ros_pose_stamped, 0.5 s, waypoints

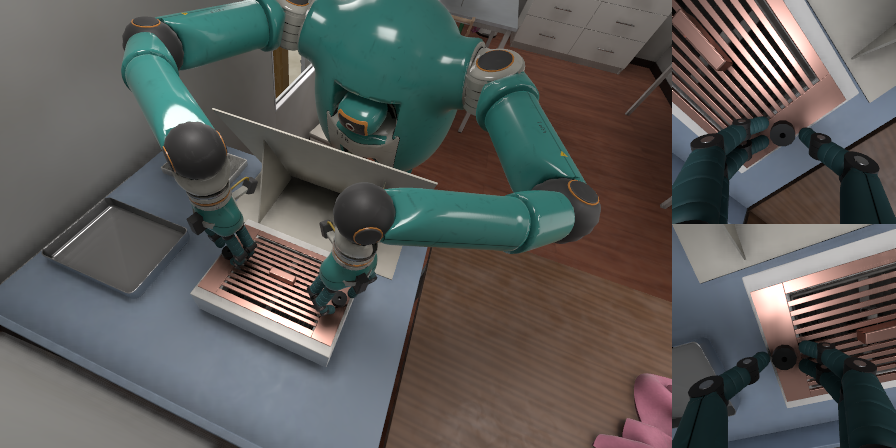R 565 -83 98, -2 -1 -100, 15 99 -1, 31, tips 0 -24 145, 12 24 147, -12 24 147. L 550 143 95, 0 -1 -100, -79 61 -1, 32, tips 0 25 146, 12 -24 147, -12 -24 146. Base. Camera 784 192 606, -58 -20 -79, -44 89 10
right_pose: {position: {x: 0.5648, y: -0.0831, z: 0.0980}, orientation: {x: -0.075, y: -0.997, z: 0.004, w: 0.008}}
right_gripper: {position: 0.0313}
right_thumb: {thumb_x: 0.0000, thumb_y: -0.0244, thumb_z: 0.1450}
right_index: {index_x: 0.0115, index_y: 0.0242, index_z: 0.1468}
right_middle: {middle_x: -0.0115, middle_y: 0.0238, middle_z: 0.1467}
left_pose: {position: {x: 0.5502, y: 0.1435, z: 0.0947}, orientation: {x: 0.440, y: -0.898, z: 0.003, w: 0.001}}
left_gripper: {position: 0.0321}
left_thumb: {thumb_x: 0.0000, thumb_y: 0.0249, thumb_z: 0.1456}
left_index: {index_x: 0.0115, index_y: -0.0244, index_z: 0.1466}
left_middle: {middle_x: -0.0115, middle_y: -0.0240, middle_z: 0.1464}
base: {forward: 0.0000, left: 0.0000, turn_left: 0.000}

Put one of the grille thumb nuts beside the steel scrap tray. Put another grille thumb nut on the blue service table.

right_pose: {position: {x: 0.5647, y: -0.0828, z: 0.0981}, orientation: {x: -0.054, y: -0.999, z: 0.004, w: 0.009}}
right_gripper: {position: 0.0216}
right_thumb: {thumb_x: 0.0000, thumb_y: -0.0204, thumb_z: 0.1460}
right_index: {index_x: 0.0115, index_y: 0.0192, index_z: 0.1468}
right_middle: {middle_x: -0.0115, middle_y: 0.0188, middle_z: 0.1467}
left_pose: {position: {x: 0.5505, y: 0.1435, z: 0.0947}, orientation: {x: 0.455, y: -0.891, z: 0.003, w: 0.001}}
left_gripper: {position: 0.0218}
left_thumb: {thumb_x: 0.0000, thumb_y: 0.0200, thumb_z: 0.1456}
left_index: {index_x: 0.0115, index_y: -0.0194, index_z: 0.1466}
left_middle: {middle_x: -0.0115, middle_y: -0.0200, middle_z: 0.1464}
base: {forward: 0.0000, left: -0.0001, turn_left: 0.000}
